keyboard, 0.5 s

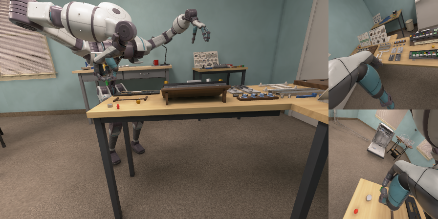R -288 82 734, -5 100 1, -97 -5 24, 0, tips 24 43 134, 27 68 136, 9 55 79. L 308 -150 1381, 0 100 0, -63 0 78, 119, tips 22 14 152, 30 -130 154, 6 -130 154. Base. Camera 969, -2 31 95, 100 5 0

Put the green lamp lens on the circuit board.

B 0 82 -4.2
